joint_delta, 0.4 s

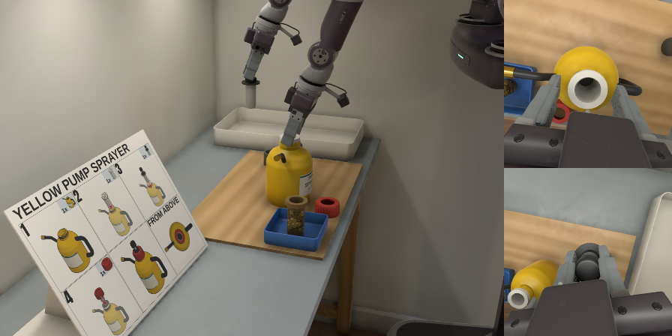R joints -10 62 8 54 0 35 0, 676 -77 298, 35 6 -93, 18 -98 0, 29. L joints -10 49 29 80 1 3 -1, 544 102 188, 31 -6 -95, -17 -98 0, 71. Torso joints 914. Camera 452 1504 694, 12 -91 -39, -99 -14 0

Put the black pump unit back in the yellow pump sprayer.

R434433536577509472363488 L522398517603484529447503
